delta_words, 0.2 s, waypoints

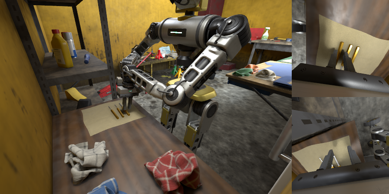R -151 411 810, -17 98 -11, 91 20 38, 45. L -115 409 663, -14 99 -9, -82 -17 -54, 20. Base. Camera 1269, -1 46 89, 100 2 0

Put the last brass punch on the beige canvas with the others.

L right 4 up 12 near 9 ccw 6 tipleft 2 open 3 B500500500
